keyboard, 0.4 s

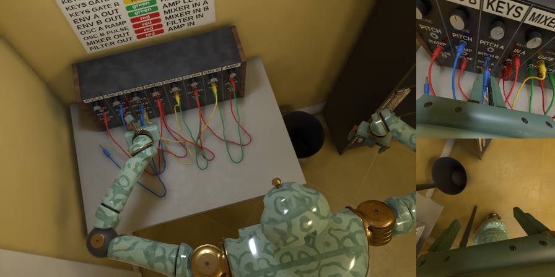R 523 1425 517, 1 100 0, 88 -1 -47, 110. L -303 1251 548, -18 65 74, 97 0 24, 12. Base. Camera 2227, -5 93 36, 100 6 0

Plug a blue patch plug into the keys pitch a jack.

L> a3 f1 w13 e1 x12
